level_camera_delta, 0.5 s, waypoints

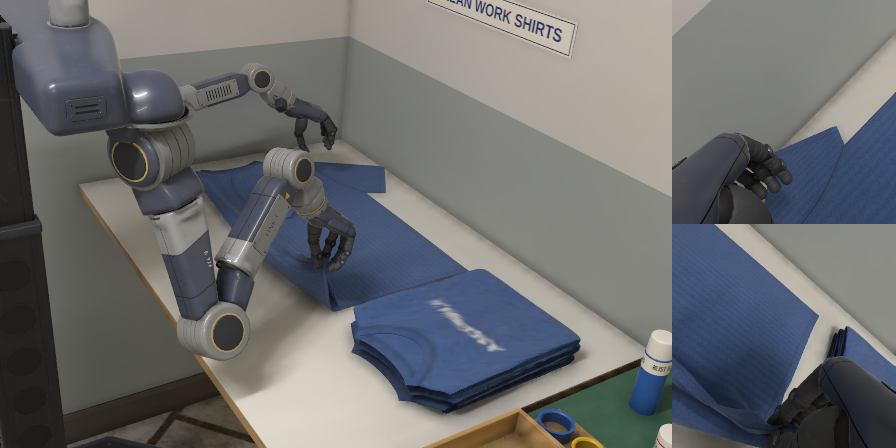R 29 791 1317, -8 100 -5, 84 9 53, 0, tips 15 36 125, 21 50 126, 3 53 128, -13 47 122, -27 49 110. L 6 790 1867, 20 98 7, -93 21 -29, 41, tips 15 -19 124, 21 -75 125, 4 -75 125, -12 -76 122, -27 -78 109. Base. Camera 1692, 3 47 88, 100 -7 0

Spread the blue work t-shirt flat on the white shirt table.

R536518523494500511499t506543477i497476488m502484492r500500500l500500500 L500500500t500501500i500500500m500499500r500500500l500500500 B500500500
